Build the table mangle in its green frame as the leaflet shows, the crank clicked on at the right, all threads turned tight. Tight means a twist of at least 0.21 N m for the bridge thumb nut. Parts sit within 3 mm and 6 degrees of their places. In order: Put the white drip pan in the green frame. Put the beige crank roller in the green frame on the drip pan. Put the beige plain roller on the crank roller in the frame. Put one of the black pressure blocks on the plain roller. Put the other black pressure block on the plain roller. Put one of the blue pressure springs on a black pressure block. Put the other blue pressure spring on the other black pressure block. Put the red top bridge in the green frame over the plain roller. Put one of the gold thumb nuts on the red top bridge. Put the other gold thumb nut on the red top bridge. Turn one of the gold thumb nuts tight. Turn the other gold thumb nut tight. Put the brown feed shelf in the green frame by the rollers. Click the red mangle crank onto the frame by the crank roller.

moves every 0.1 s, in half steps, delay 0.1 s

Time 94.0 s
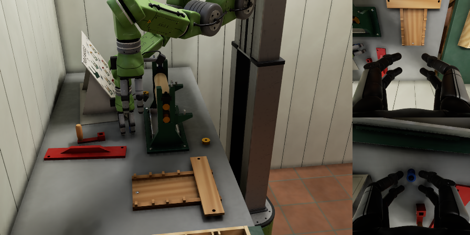C529 R451686564500600500523500403027t519479647i518522647m482522647r482477646e494594622 L470616478500600499509499400042t519529646i518471646m482471646r482528647e520573535

Rt500506498i500490497m500490497r500509497
Rt500503500i500496500m500496500r500503500
Rt500503501
Rt500497501i500503501r500501502
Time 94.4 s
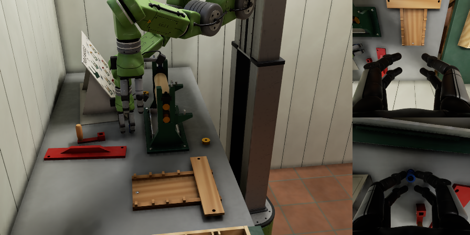C529 R451686564500600500523500403015t519484646i518515646m482514646r482485645e494594622 L470616478500600499509499400042t519529646i518471646m482471646r482529647e520573535

Rt500501499i500497499m500498499r500501500
Rt500505498i500492497m500493497r500506498
Rt500511497i500485495m500487495r500512495
Rt500510497i500487495
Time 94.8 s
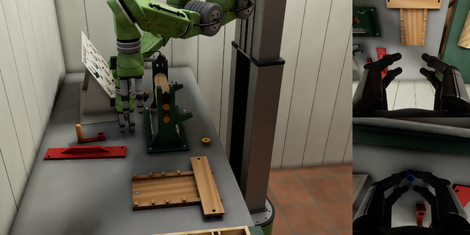C529 R451686564501600500523500403013t519484646i518514646m482510645r482488645e494594622 L470616478500600499509499400042t519529646i518471646m482471646r482529647e520573535

hold
R501484502
R501460502t500508497i500489496m500497499r500503499
R501432502t500507497i500490496m500498499r500502499
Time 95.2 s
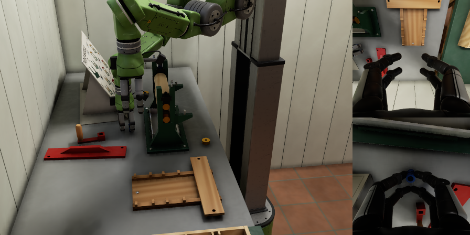C529 R451683564500600500523500403012t519485646i518513646m482505643r482492643e494594622 L470616478500600499509499400042t519529646i518471646m482471646r482529647e520573535

R502408503501502502500i500490497m500499500
R504392502501504502500t500506498i500491497r500501500
R509386503500506500500
R523388502502506499500e511474505
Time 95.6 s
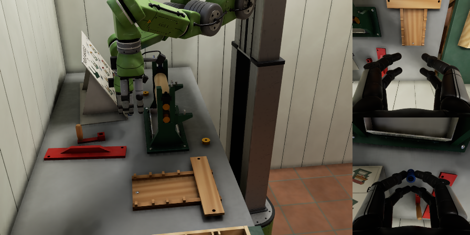C529 R451664564499600499522500402013t519485646i518514646m482506644r482492644e497594626 L470616478500600499509499400042t519529646i518471646m482471646r482528647e520573535

R540396502502506499500i500492497m500499500
R557402503502506499500t500505498i500493497m500501500r500499500
R575414505i500494498
R584418504502504499500t500504499m500502501r500498501
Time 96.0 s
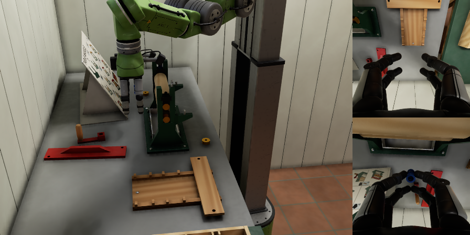C529 R460642564499600499517499402013t519485646i518514646m482506644r482491644e502590629 L470616478500600499510499400042t519529646i518471646m482471646r482529647e520572535

R587420505502506499500
R584422504503506498500t500505498i500492497m500499500r500501500
R584424504503506498500i500493497m500499499r500501499
R576434503t500504498i500495498m500501500r500499500
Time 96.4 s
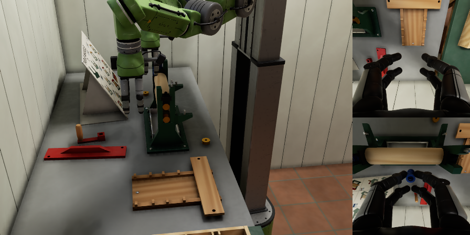C529 R478625565499600500514500401013t519485647i518514646m482507645r482490645e509586633 L470616478500600499509499400042t519529646i518471646m482471646r482529647e520572535

R560448504501504497500t500503499i500496499m500503501r500498501
R538468503t500505499i500493498m500501500r500501500
R517486503t500508497i500489496m500495498r500505498
hold
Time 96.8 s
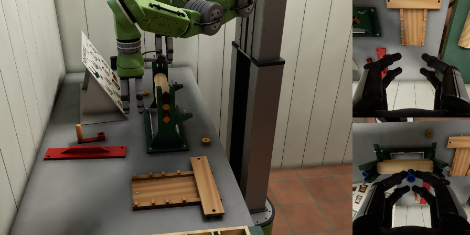C529 R489616565499600499511500401013t519485647i518514647m482508644r482490645e513580634 L470616478500600499509499400042t519529646i518471646m482471646r482529647e520572535

Rt500506498i500491497m500497499r500502499
Rt500505499i500493498m500501501r500499501
Rt500504499i500494498m500502501r500498501
Rt500503499i500495498m500503501r500497501
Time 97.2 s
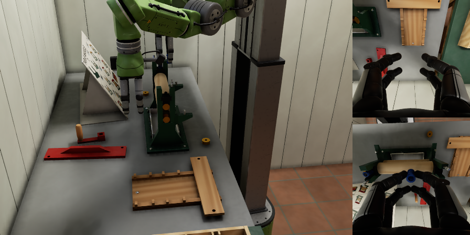C529 R489616565500600500511500401013t519485647i518514647m482506644r482491644e513579634 L470616478500600499509499400042t519529646i518471646m482471646r482529647e520572535

R503498505i500495499m500503501r500497501
Rt500502499i500496499r500497501
Rm500502501
Ri500497499m500502501
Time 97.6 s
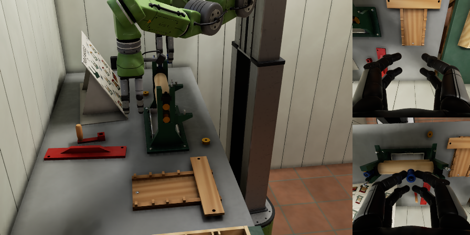C529 R489615566500600500511500401014t519485647i518515647m482509645r482488645e513579634 L470616478500600499509499400042t519529646i518471646m482471646r482529647e520572535

Rr500499500
B500501500
Rr500499500 B503508500
Rm500501500 B508520500
B513532500
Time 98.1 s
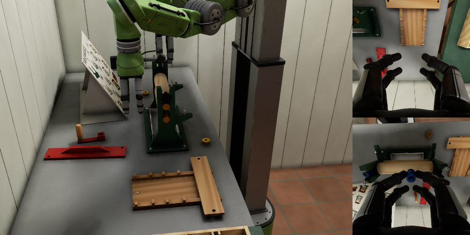C529 R489615565500600499511500401014t519485647i518515647m482510646r482487646e513579633 L470615477500600499509499400042t519529646i518471646m482471646r482528647e520572534

B516541500
Ri500495498m500499499r500501500 B517543501
Rt500504499i500494498m500498499r500502500 B515540501
R502500503m500497500 B511530500
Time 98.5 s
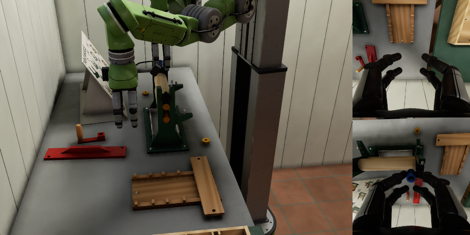C529 R486616544500600500512500401014t519485647i518514647m482511645r482487646e510579616 L467616457500600499510499400042t519529646i518471646m482471646r482529647e517572517

Ri500493497m500497499r500502499 B506516500
Ri500494499m500499500
Rt500503499i500495499m500501500r500499500
Ri500496499
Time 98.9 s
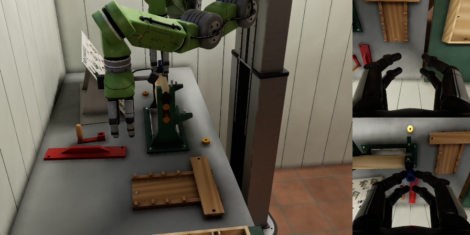C529 R486616539500600500512500401013t519485647i518514647m482508645r482489645e510579609 L467616451500600499510499400042t519529646i518471646m482471646r482529647e517572509

Rm500502501r500498501
Rt500502499i500497499
hold
Rm500501500r500499500
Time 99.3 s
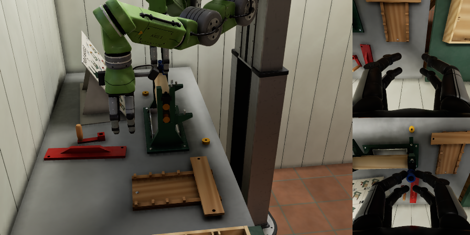C529 R485616539500600500512500401014t519485647i518514647m482510646r482487646e509579608 L467616452500600499510499400042t519529646i518471646m482471646r482529647e516572508

hold
hold
Rm500501500
Rm500503499r500497500
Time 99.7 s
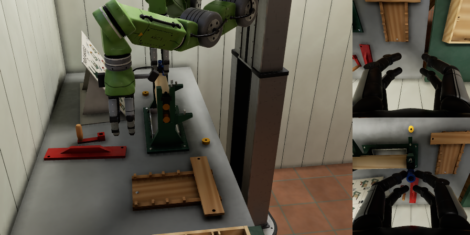C529 R486616539500600500512500401014t519485647i518514647m482511646r482487646e509579608 L467616452500600499510499400042t519529646i518471646m482471646r482528647e516572508

hold
Rm500503500r500497500
Rm500504500r500496500
Rm500504501
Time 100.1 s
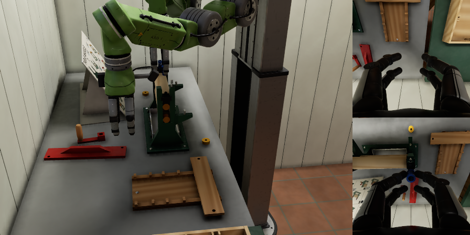C529 R486616539500600500512500401014t519485647i518514647m482514645r482484646e509579608 L467616451500600499510499400042t519529646i518471646m482471646r482529647e516572508

Rm500504501r500496501
Rm500505501r500496501
hold
hold
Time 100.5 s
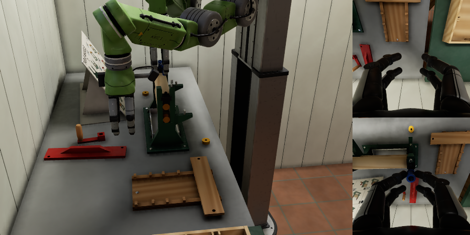C529 R486616539500600500512500401014t519485647i518514647m482519646r482479647e509579608 L467616452500600499510499400042t519529646i518471646m482471646r482528647e516572508

hold
hold
R502502503
R503518505497500502500
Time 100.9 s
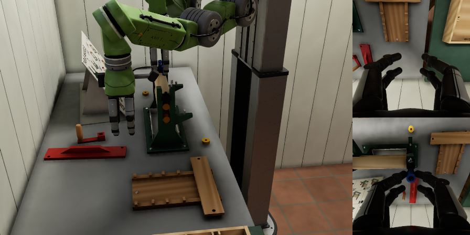C529 R486616539500600500512500401014t519485647i518514647m482520646r482478647e509579608 L467616452500600499510499400042t519529646i518471646m482471646r482528647e516572508

R503538505494500506500e508528516
R503550505493500507500
R502552503493500507500
R502546503
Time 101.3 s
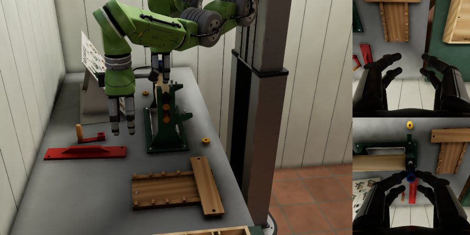C529 R486626539495600496512496401014t519485647i518514647m482520646r482478647e511587612 L467616452500600499510499400042t519529646i518471646m482471646r482529647e516572508

R502538503
R501528502
R499520503
R502516503
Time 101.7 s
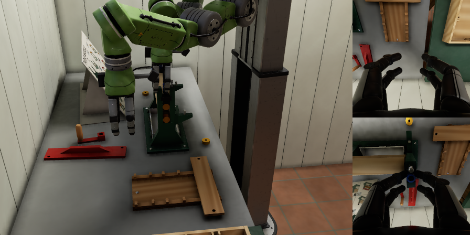C529 R486632539495600495512496401014t519485647i518514647m482520646r482478647e512590613 L467616452500600499510499400042t519529646i518471646m482471646r482529647e516572508

R502516503
hold
hold
hold
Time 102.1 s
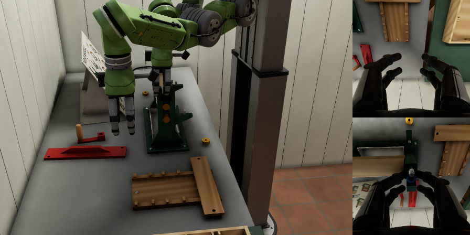C529 R486634539495600495512496401014t519485647i518514647m482520646r482478647e512592613 L467616452500600499510499400042t519529646i518471646m482471646r482529647e516572508

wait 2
R499500503
hold
R501500502
R501500502
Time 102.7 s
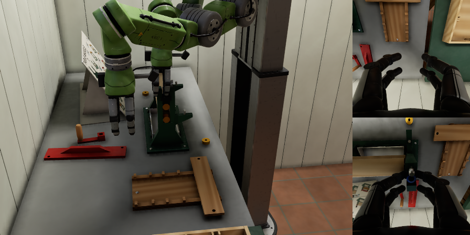C529 R486634539495600495512496401014t519485647i518514647m482520646r482478647e512592613 L467616452500600499510499400042t519529646i518471646m482471646r482528647e516572508

hold
hold
hold
Re500502500 Le501488502
hold
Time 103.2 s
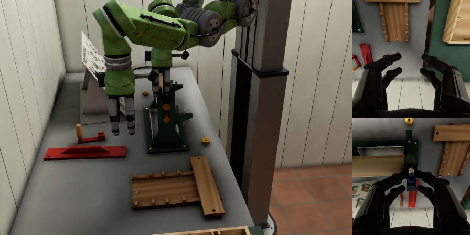C529 R486635539495600495512496401014t519485647i518514647m482520646r482478647e512592613 L467616452500600499510499400042t519529646i518471646m482471646r482529647e516572508

Rt500501500i500498500m500502500r500498500e500502500 L497504514t500499500r500499500e503490508
Rt500501500i500499500m500500501r500500499 L489518531t500495499i500506499m500506499r500493498e505506518
Rt500499500i500501500m500501500r500499500 L479532555500502500500t500498500i500501500m500502500r500497500e505520530
Rt500498500i500502500m500501500r500499500 L471546576t500498500i500503500m500504500r500496500
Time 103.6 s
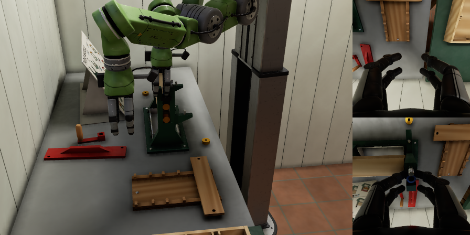C529 R486634539495600495512496401014t519484647i518515648m482521647r482477646e512592613 L466618454500600499510499400039t519528646i518472646m482472646r482527646e517571510

Rt500497500i500503500m500502500r500497501 L466552590t500492498i500512497m500512497r500488497
Rt500497500i500503500m500503500r500496501 L465556592500502500500t500499500i500502500m500502500r500498500
Rt500493500i500508499m500505500r500495500 L465556592i500498501m500498501r500503501
Rm500503500r500498500 L465558592501502502500m500494502r500507502
